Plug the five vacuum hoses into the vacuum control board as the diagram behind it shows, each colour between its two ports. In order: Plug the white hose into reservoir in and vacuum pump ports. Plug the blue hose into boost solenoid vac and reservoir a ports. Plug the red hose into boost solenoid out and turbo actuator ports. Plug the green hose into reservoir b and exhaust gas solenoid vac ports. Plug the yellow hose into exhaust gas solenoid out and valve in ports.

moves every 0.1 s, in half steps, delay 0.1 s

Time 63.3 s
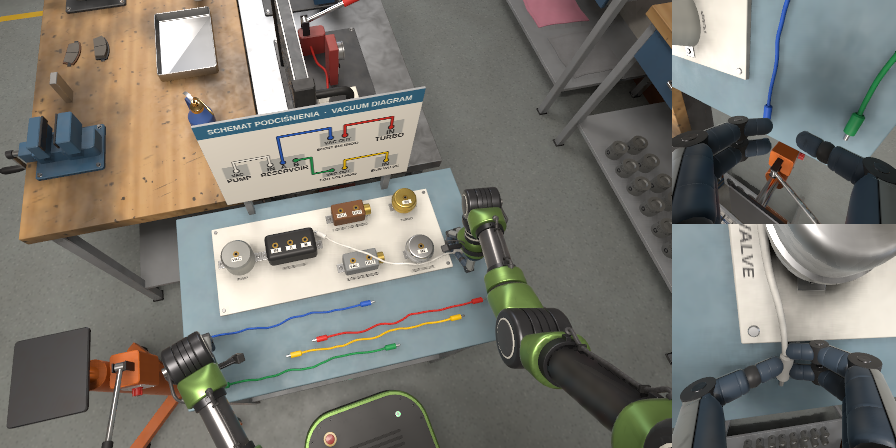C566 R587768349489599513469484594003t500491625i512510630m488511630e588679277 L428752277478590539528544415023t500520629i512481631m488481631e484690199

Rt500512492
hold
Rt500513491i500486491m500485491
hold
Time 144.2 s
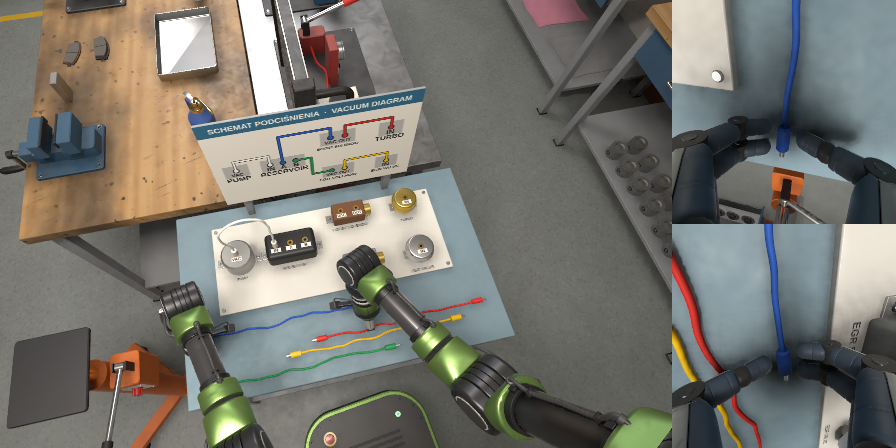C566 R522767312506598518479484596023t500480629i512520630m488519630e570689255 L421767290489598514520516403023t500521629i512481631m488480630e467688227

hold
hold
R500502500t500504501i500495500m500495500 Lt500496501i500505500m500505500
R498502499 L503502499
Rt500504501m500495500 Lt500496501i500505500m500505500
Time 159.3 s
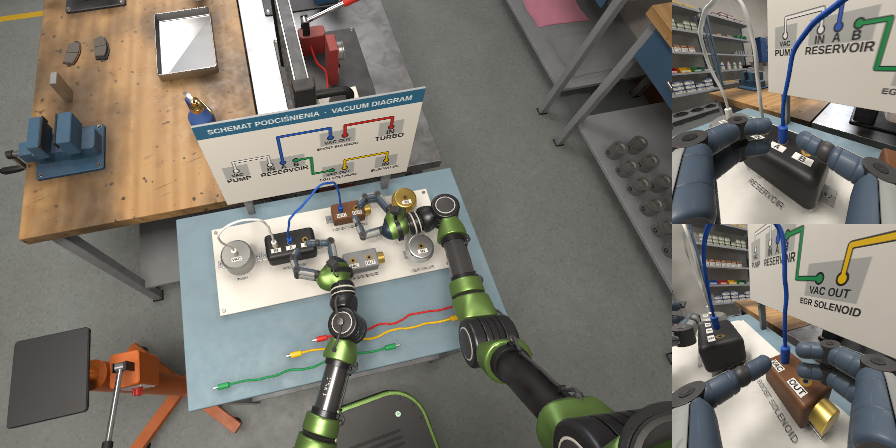C566 R516744370408510538537490592023t500479630i512519631m488520630e583719281 L481739343426505567568511573023t500521630i512480631m488480630e487731209

R499438497e499444502 L499438497e501446503
R499432497e499444502 L499434497e501444503
R499434497e499444502 L499436497e501444503
R499440497e501444503 L499440497e501444503
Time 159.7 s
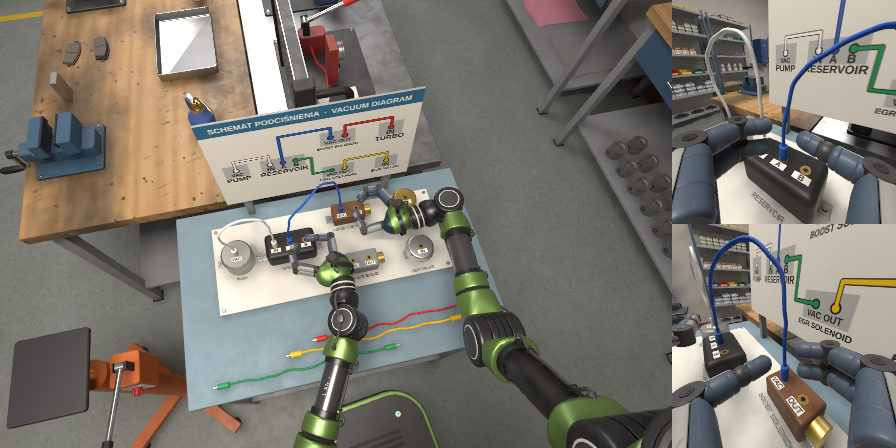C566 R516734370408510538537489592023t500479630i512519631m488520630e583711281 L481730343426505567568511573023t500521630i512480631m488480630e487723209

R499442497e500442504 L499442497e501444503
R499442497e500442504 L499442497e501444503
R499440497e500442504 L499442497e501444503
R499444497e500442504 L499444497e501444503
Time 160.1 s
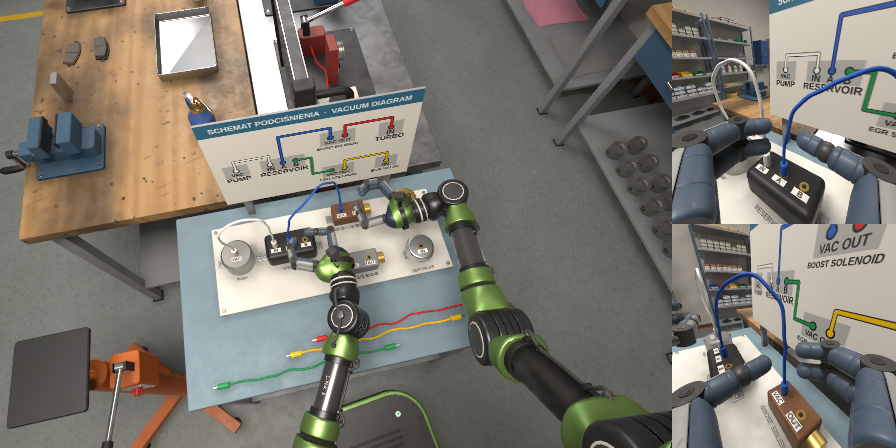C566 R516725370408510538537490592023t500479630i512519631m488520630e583702281 L481721343426505567568511573023t500521630i512480631m488480630e487715209

R499444497e500442504 L499444497e501444503
R499442497e500442504 L499442497e501444503
R499442497e500442504 L499444497e501444503
R499444497e500442504 L499444497e501444503
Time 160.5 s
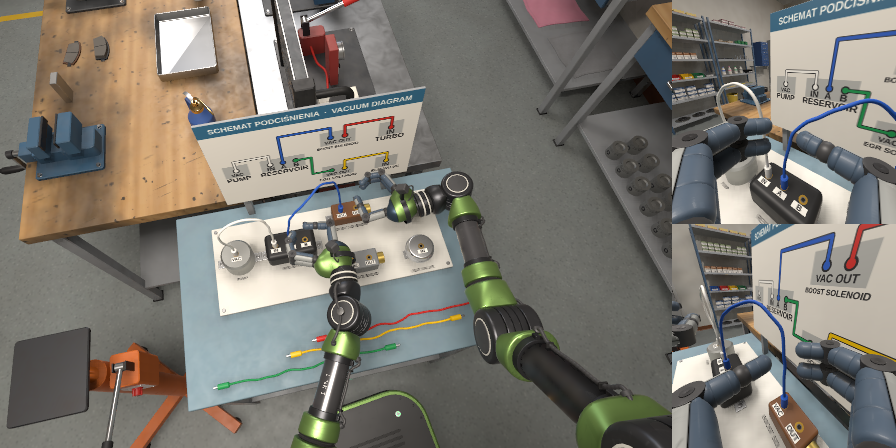C566 R516716370408510538537490592023t500479630i512519631m488520630e583693281 L481712343426505567568511573023t500521630i512480631m488480630e487706209

R499444497e500442504 L499446497e501444503
R499444497e500442504 L499444497e501444503
R499446497e500442504 L499446497e501444503
R499456497e499440506 L499456497e501444505
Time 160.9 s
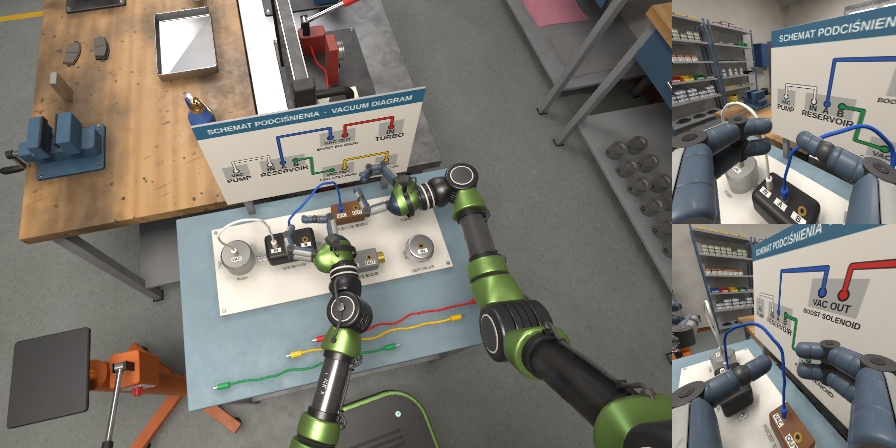C566 R515707370408510538537490592023t500479630i512519631m488520630e583684281 L481703343426505567568511573023t500521630i512480631m488480630e487697209

R499470497e499456506 L499470497e501460505
hold
hold
hold
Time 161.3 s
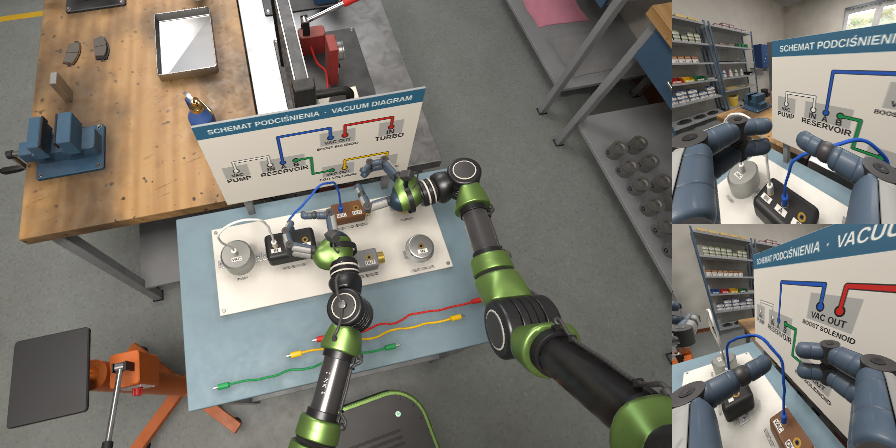C566 R515703370408510538537490592023t500479630i512519631m488520630e583677281 L481698343426505567567511573023t500521630i512480631m488480630e487689209

hold
R524510479508500486500 L507514481492508514500
R549526459514502471500 L509530464482516527500
R572540440521502456500 L515546446472526540500
R581544432523502449500 L516550437468532544500
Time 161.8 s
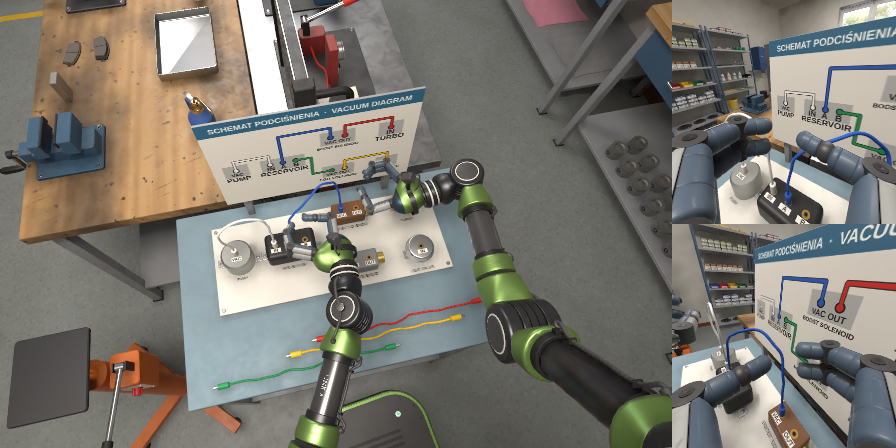C566 R518705368409515539536485592023t500479630i512519631m488520630e584679278 L481700341428503570569518570023t500521630i512480631m488480630e486690206

R587548430522502446500 L515554435464536546500
R587550433519502444500 L514556436462536545500
R587552437516502445500 L512558440461538544500
R588552440514502444500 L513558443458538540500
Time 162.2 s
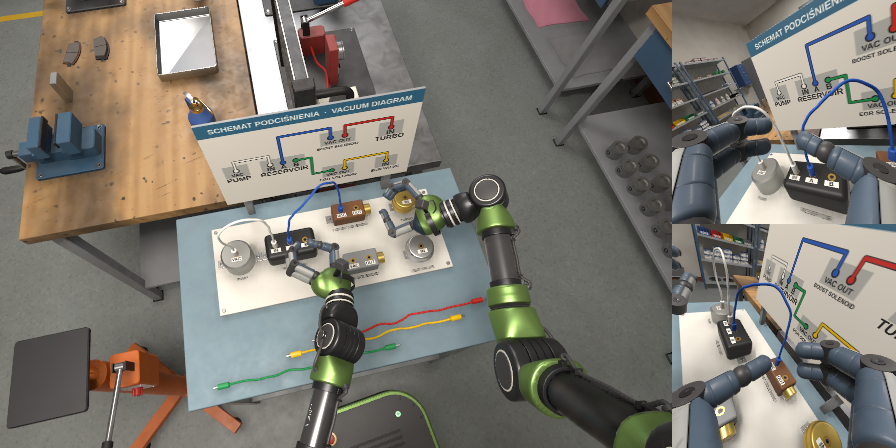C566 R532713357417535543530464588023t500479630i512519631m488520630e587685263 L484709331441502581572547551023t500521630i512480631m488480630e482690194

R588554440512502444500 L513558443455540538500
R588552440509504445500 L514558444452540535500
R588554440506504446500 L512558444449540533500
R587554442502504448500 L512558444448540530500
